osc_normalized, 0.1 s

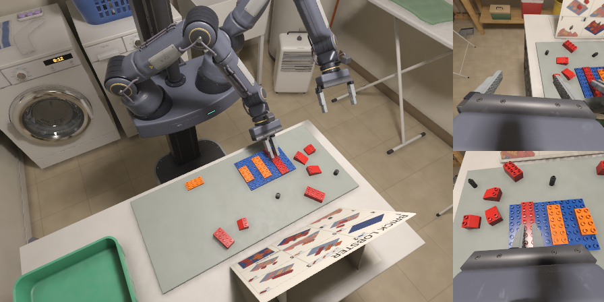R 457 179 889, 72 -2 -70, -3 -100 0, 14. L 458 451 1003, 75 -14 -64, -18 -98 0, 110. Base. Camera 909 -254 1748, -52 27 -81, 49 87 -2

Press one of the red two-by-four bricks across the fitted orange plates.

[0.022, 0.004, 0.044, -0.002, 0.002, 0.013, 0.14, -0.002, -0.001, 0.001, 0.000, 0.000, 0.000, -1.00, 0.000, 0.000, 0.000]
